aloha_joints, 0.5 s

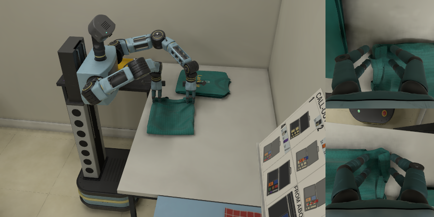R joints 121 -7 -118 97 -58 58 173, 347 91 41, 0 0 -100, -8 100 0, 43, tips 19 -30 131, 19 29 131, -19 29 131, -19 -29 131. L joints 103 21 -114 74 -72 75 -37, 553 104 41, 0 -1 -100, 8 -100 1, 43, tips 19 30 131, 19 -30 131, -19 -29 131, -19 29 131. Torso joints 593. Base. Camera 644 -1590 1270, -12 78 -61, 99 14 -3
[1.798, 0.358, -1.987, 1.283, -1.260, 1.310, -0.654, 0.39, 0.019, 0.030, 0.131, 0.019, -0.030, 0.131, -0.019, -0.029, 0.131, -0.019, 0.029, 0.131, 2.112, -0.131, -2.064, 1.692, -1.014, 1.017, 3.014, 0.38, 0.019, -0.030, 0.131, 0.019, 0.029, 0.131, -0.019, 0.029, 0.131, -0.019, -0.029, 0.131, 0.593, 0.000, 0.000, 0.000]

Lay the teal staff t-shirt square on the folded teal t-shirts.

[1.862, 0.359, -1.947, 1.274, -1.222, 1.397, -0.661, 0.39, 0.019, 0.030, 0.131, 0.019, -0.030, 0.131, -0.019, -0.030, 0.131, -0.019, 0.030, 0.131, 2.178, -0.077, -1.993, 1.700, -0.957, 1.105, 2.985, 0.39, 0.019, -0.030, 0.131, 0.019, 0.030, 0.131, -0.019, 0.030, 0.131, -0.019, -0.030, 0.131, 0.593, 0.000, 0.000, 0.000]
